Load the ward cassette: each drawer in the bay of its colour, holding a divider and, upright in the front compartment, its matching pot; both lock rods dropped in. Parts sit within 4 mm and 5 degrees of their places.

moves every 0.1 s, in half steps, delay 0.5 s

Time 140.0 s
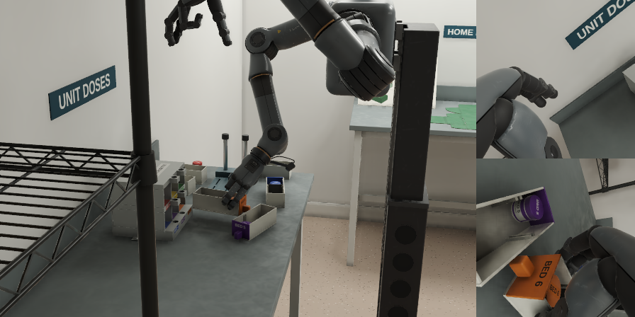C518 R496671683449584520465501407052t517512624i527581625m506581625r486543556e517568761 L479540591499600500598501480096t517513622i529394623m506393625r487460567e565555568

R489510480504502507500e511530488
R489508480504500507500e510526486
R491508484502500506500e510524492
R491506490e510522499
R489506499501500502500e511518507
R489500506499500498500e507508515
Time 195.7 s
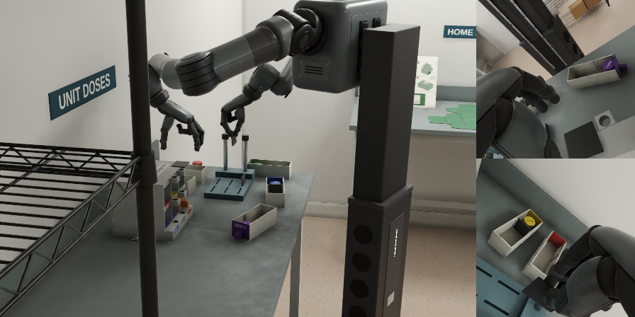C518 R495638759501600500402501521000t517539623i524554624m506554624r487542557e571560822 L456631693500600500400500504083t517503624i528404624m506404625r487459567e475566625

R563562554
R565572527
R568578500
R566574483
R556566473501500501500
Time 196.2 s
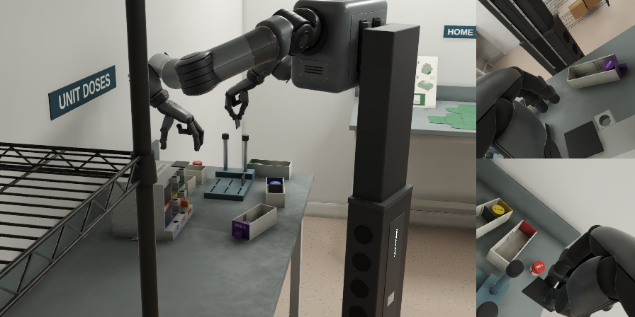C518 R499633783501600500402501522000t517539623i524554624m506554624r487542556e589548828 L456631693500600500400500504083t517503624i528404624m506404625r487459567e475566625

R546558474e515536492
R528548483
R513538491 L500500500
R504522496
hold
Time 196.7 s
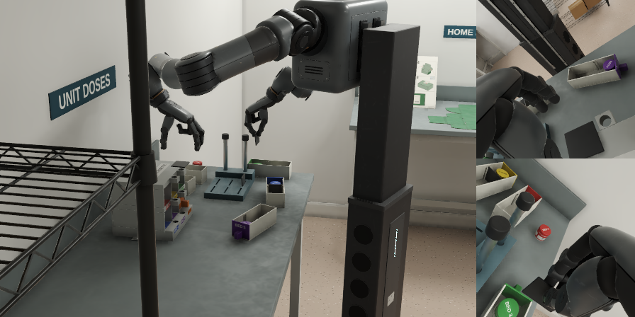C518 R516651788501600500402501522000t517539623i524554624m506554624r487542556e603556827 L456631693500600500400500504083t517503624i528404624m506404625r487459567e475566625

hold
hold
R500502500500500503500
R501504501500498506500
R501504501498496507500
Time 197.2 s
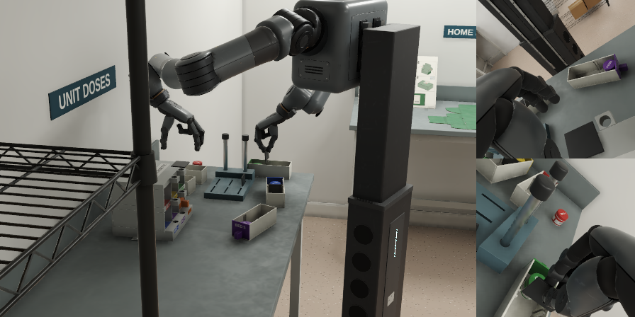C518 R523663784501600501402500522000t517539623i524554624m506554624r487542556e605564825 L456631693500600500400500504083t517503624i528404624m506404625r487459567e475566625

R501502501501496507500
R501502499501496507500
R501504499500498506500
R500508500500498506500
R500512500
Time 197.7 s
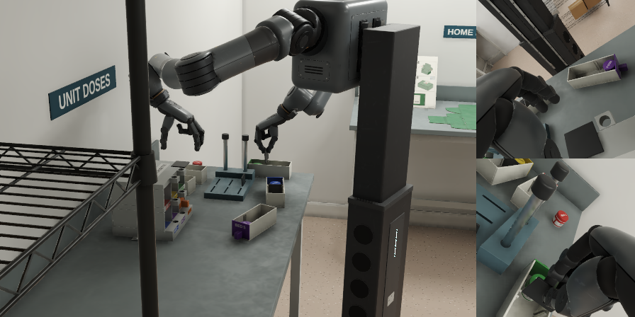C518 R524663784498600500402498521000t517539623i524554624m506554624r487542556e606564825 L456631693500600500400500504083t517503624i528404624m506404625r487459567e475566625

R500514500
R500516500499500501500
R500522500
R500528500
R500532500
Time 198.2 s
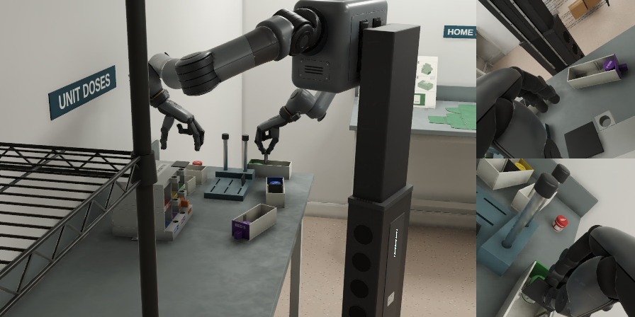C518 R524665784493600501402493518000t517539623i524554624m506554624r487542556e608566824 L456631693500600500400500504083t517503624i528404624m506404625r487459567e475566625

R501532501
R501520501
hold
hold
hold
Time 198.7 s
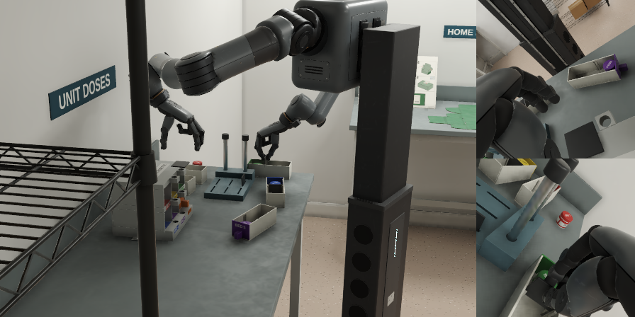C518 R523671784492600500402492518000t517539623i524554624m506554624r487542556e608570823 L456631693500600500400500504083t517503624i528404624m506404625r487459567e475566625

R500498500t501504499i500498499m500498499 L497494511500494500500t500496500i499506500m500505500
Rt499500500i500499500m500499500 L490490525500488500500
R500496500t500499500i500501500m500501500 L482492543500480500500t500496500
Rt500499500i500502500m500502500e494496503 L476498557501474499500i500502500
R499498501t500498500i500503500m500503500 L470502568500468500500t500491501i500505501m500505500r500500498
R499494501t500497500i500503500m500503500 L468504575501464501500t500499500i500501500m500501500r500501500e482520546
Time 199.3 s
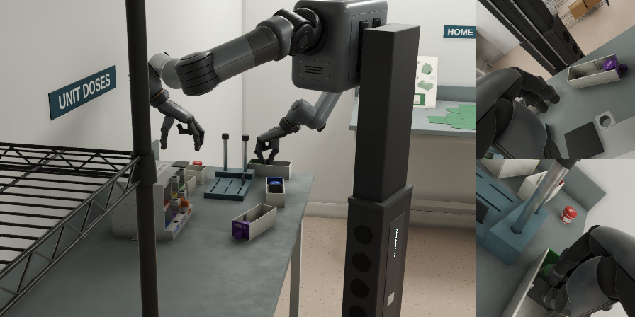C518 R524674784492600500402492518000t517539623i524554624m506554624r487542556e608573822 L456631693500600500400500504083t517503624i528404624m506404625r487459567e475566625

R500480500t500494500i501506500m500507500r500499504 L468506578501464501500i500499500e484516547
R500462500r500499505 L470510577501464501500r500500501
R494442503t500496500i500504500r500499505 L470514577501464501500
R487428509r500499506 L470520577501464501500i500499500
R469420523i500501500r500499505e494442517 L470526574501464501500
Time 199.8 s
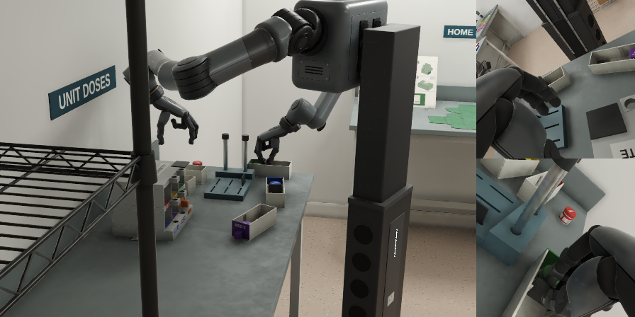C518 R523674784492600500402492518003t517537623i524557624m506556624r487542556e607572822 L451630705500600500401500484070t517497624i527411625m506409625r487459567e472570632

R456420532r500500504e487442515 L471534572501464501500
R449422536e484444512 L471542570501464501500
R450424535e484446509 L472550564501462501500
R461436528e484454506 L476560554501462501500
R471446519 L482566546501464501500
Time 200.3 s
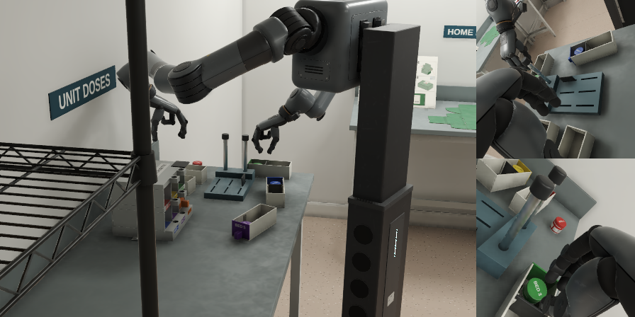C518 R522662785492600500402492518015t517531623i525563624m506563624r487541562e609564824 L442633726500600500412500452071t517497624i528410625m506410625r487460567e469576646

R483462511 L486572535501464504500
R488474508 L489578526501464504500
R487492509 L494576517501468501500
R484504512 L497566508501472501500
R487508509 L499554501501480501500
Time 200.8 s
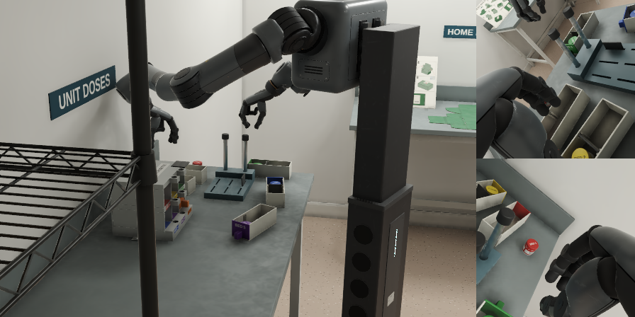C518 R510642794492600500402492518016t517531623i525563624m506563624r487541566e605550828 L435645744500600500434500425071t517497624i528409625m506409625r487460567e469582659

L500538500501490501500
L499522499
hold
hold
hold
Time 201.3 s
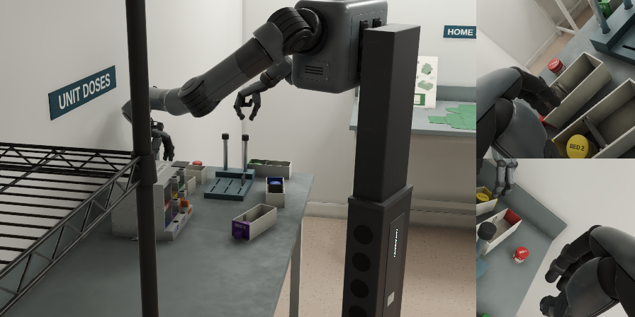C518 R506637797492600500402492518016t517530623i525563624m506563624r487541566e604546828 L432664751499600500459500409071t517497624i528409625m506409625r487460567e474590665

hold
hold
hold
L500500497
hold
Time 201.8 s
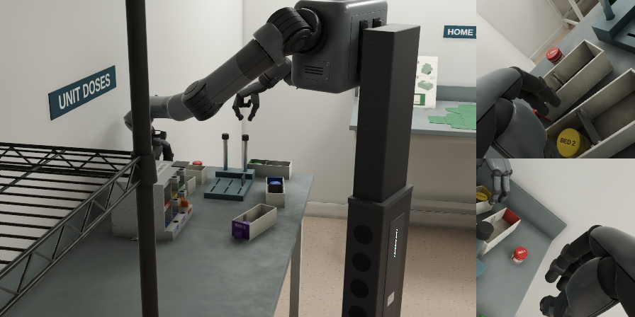C518 R505637797492600500402492518016t517530623i525563624m506563624r487541566e603547828 L432670751499600501463500407071t517497624i528409625m506409625r487460567e475591666

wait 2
L497506503497498500500
L494514505
L497522506
L500528503
L500526500
L500524500
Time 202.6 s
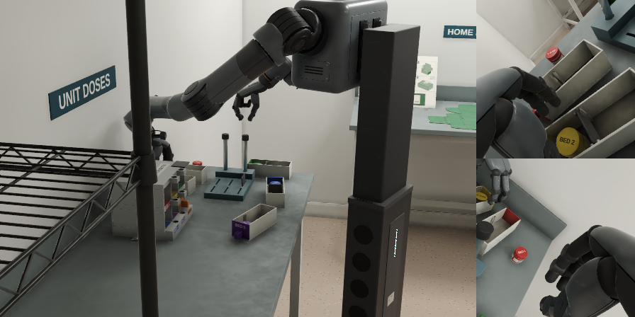C518 R505637797492600500402492518016t517530623i525563624m506563624r487541566e603547828 L432670750499600501463500407071t517497624i528409625m506409625r487460567e475592666

L499514499
hold
hold
L501500499
hold
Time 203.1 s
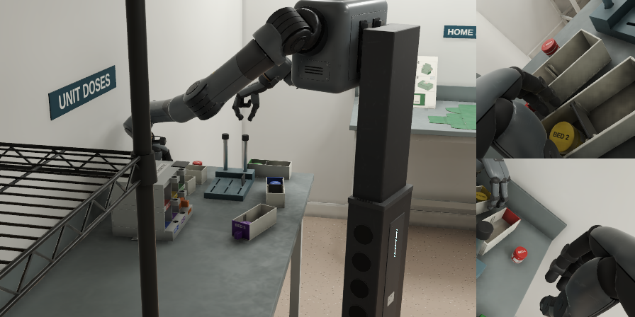C518 R505637797492600500402492518016t517530623i525563624m506563624r487541566e603547828 L431676751499600499464499407071t517497624i528409625m506409625r487460567e476592671

Lt500499500i500503500m500503500
Lt500497500i500505500m500505500
Li500505500m500505500
Lt500497500i500505500m500505500
Lt500497500i500505500m500505500
Lt500497500i500505500m500505500
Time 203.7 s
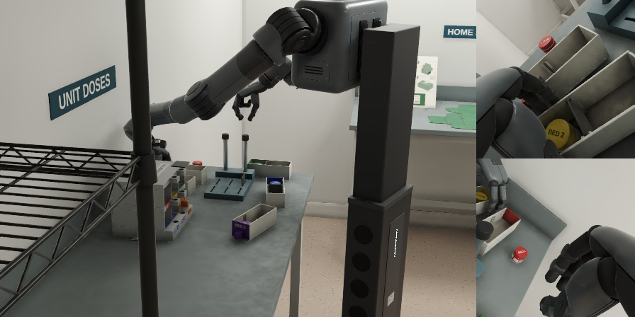C518 R505637797492600500402492518016t517530623i525563624m506563624r487541566e603547828 L431677751499600499464499407071t517497624i528409625m506409625r487460567e477593672

Lt500497500i500505500m500505500
Lt500497500i500505500m500505500
Lt500501500i500505500m500501500
Lt500495500i500502500m500502499
Lt500485499i500505499m500506498r500500497
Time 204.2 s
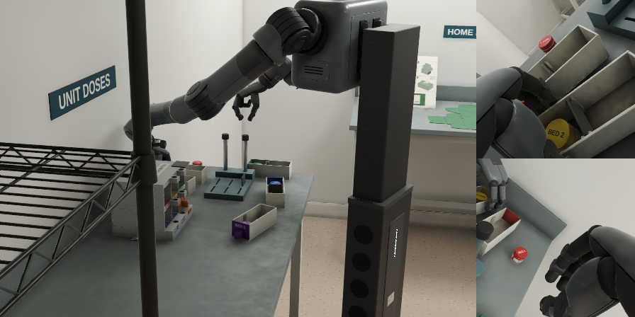C518 R505637797492600500402492518016t517530623i525563624m506563624r487541566e603547828 L431677751499600499464499407061t517494624i527416625m506416625r487460567e477593672

Lt501475497i499508499m500510497
Lt502475497i499510499m500511498r500500497
L500496500t502475496i499513498m500513497r500500497
L500492500m500514497r500500497
L500478500r500500497e489490488
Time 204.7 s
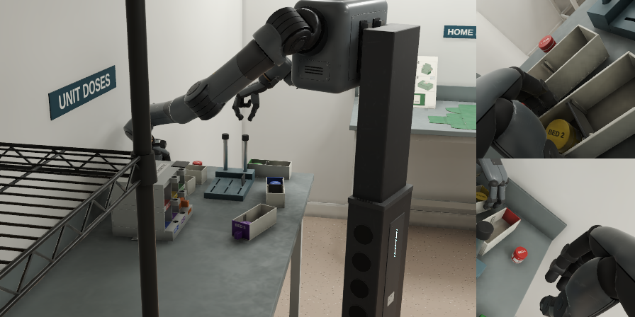C518 R505637797492600500402492518016t517530623i525563624m506563624r487541566e603547828 L431677751499600499464499407056t517493624i526421625m506421625r487460567e477593672

L501462499499502499500r500500497e487486477
L509446495499510499500e486484467
L523438487500518500500m500513497r500499497
L545440472500526500500
L568450456501532499500
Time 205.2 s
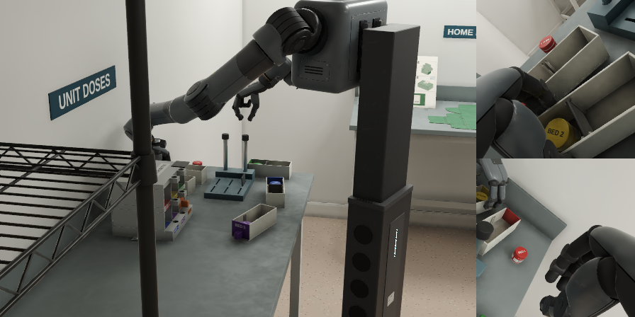C518 R505637797492600500402492518016t517530623i525563624m506563624r487541566e603547828 L431677751499600499464499407052t517490624i526421625m506421624r487460562e477593672

L584466447500532497500r500499499
L590478442499534499500
L593490439499534499500
L591496439500534497500
L589500435500534497500
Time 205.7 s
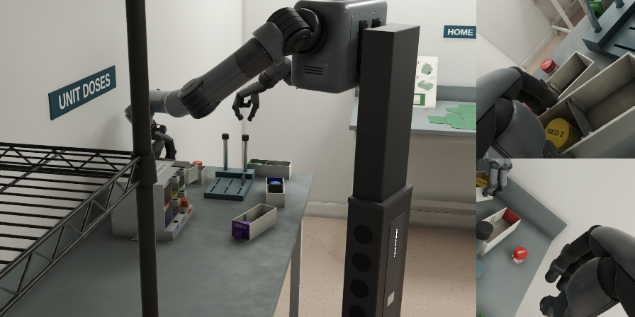C518 R505637797492600500402492518016t517530623i525563624m506563624r487541566e603547828 L436663748498600499453498412052t517490623i526422624m506421624r487459558e473589661

L587500432500534497500e515480443
L583500427499534499500
L578500423499534499500
L572500418499534499500
L566500412499534499500
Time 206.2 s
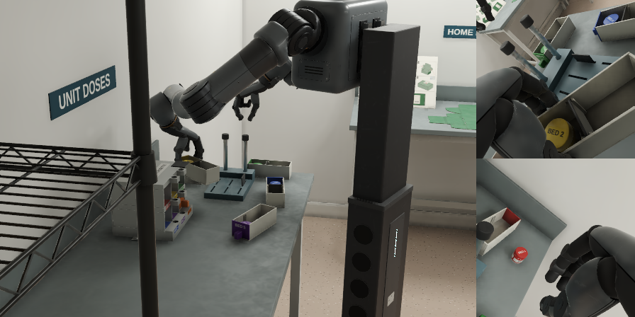C518 R505637797492600500402492518016t517530623i525563624m506563624r487541566e603547828 L459658733498600500428499430052t517490623i526422624m506421624r487458557e477587642

L555500409500534500500
L550500403500534497500t503475496r500499499
L537500398499534499500
L524500396499534499500
L512500394499534499500
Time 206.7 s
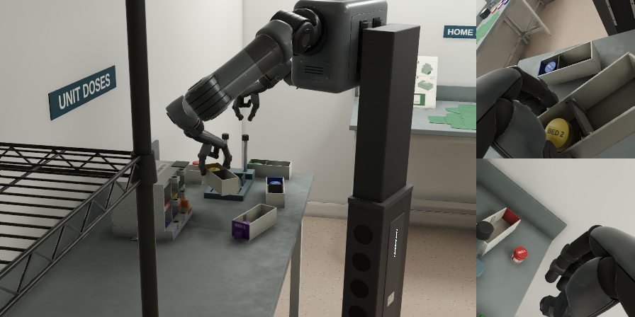C518 R505637797492600500402492518016t517530623i525563624m506563624r487541566e603547828 L481658713498600500410498456052t517490623i526422624m506421624r487458557e482581626

L502500393499534499500
L494500392500532500500
L486500393499532501500
L479498394497534500500
L473498397499534499500
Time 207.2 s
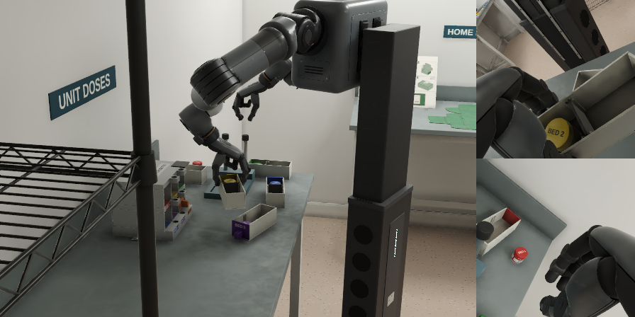C518 R505637797492600500402492518016t517530623i525563624m506563624r487541566e603547828 L492658689498600500401498483052t517490623i526421624m506421624r486457556e486567613

L468500397500534500500
L464500398499534501500
L462502399497534500500
L459506402500534500500
L460514403500532500500
